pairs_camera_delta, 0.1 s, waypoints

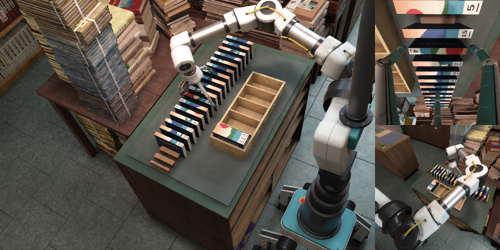R 67 -157 1669, 29 32 90, -50 -75 43, 175, tips 0 -97 199, 85 49 198, -85 49 199. Base. Camera 1397, -15 -56 -81

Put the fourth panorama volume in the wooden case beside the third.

position x=+1 y=+3 z=+4 rotation rx=-0.3 ry=+0.5 rz=+0.2 grip=-6 thumb thumb_x=+0 thumb_y=+9 thumb_z=+1 index index_x=-8 index_y=-4 index_z=+1 middle middle_x=+7 middle_y=-4 middle_z=+1 | base forward=+0 left=-1 turn_left=+0.0
